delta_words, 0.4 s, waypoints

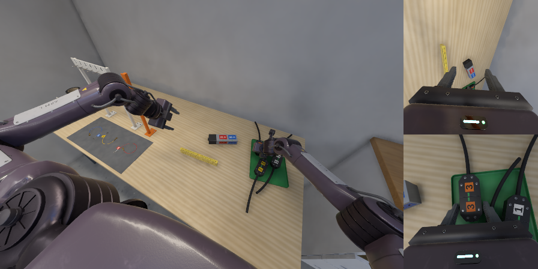R 345 650 477, 16 83 53, 96 1 -30, 58. L -130 413 474, 36 79 49, 32 -60 73, 68. Base. Head 29 47. Camera 1493, 0 73 68, 100 0 0

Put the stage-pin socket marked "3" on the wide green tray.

R up 7 near 1 tipaway 0 open 42 L right 1 down 1 open 40 B500500500 E500500
